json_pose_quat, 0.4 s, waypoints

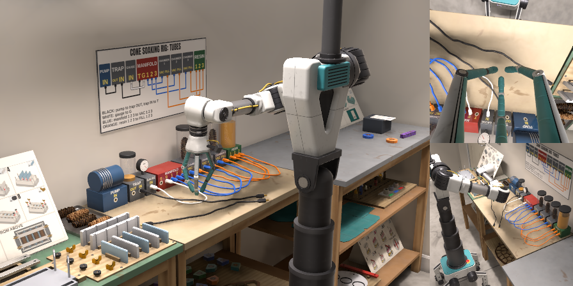R 435 53 937, 7 -4 -100, 37 93 -1, 19, tips 0 -16 200, 14 8 199, -14 8 200. Base. Camera -891 1451 1634, 64 -72 -26, -75 -66 0
{"arm": {"position": [0.435, 0.053, 0.937], "rotation": [0.037, 0.186, 0.982, -0.011], "gripper": 0.019, "thumb": [0.000, -0.016, 0.200], "index": [0.014, 0.008, 0.199], "middle": [-0.014, 0.008, 0.200]}, "base": [0.000, 0.000, 0.000]}

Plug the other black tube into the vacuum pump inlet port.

{"arm": {"position": [0.454, 0.118, 0.935], "rotation": [0.039, -0.086, 0.996, 0.002], "thumb": [0.000, -0.017, 0.199], "index": [0.013, 0.008, 0.199], "middle": [-0.015, 0.009, 0.200]}}
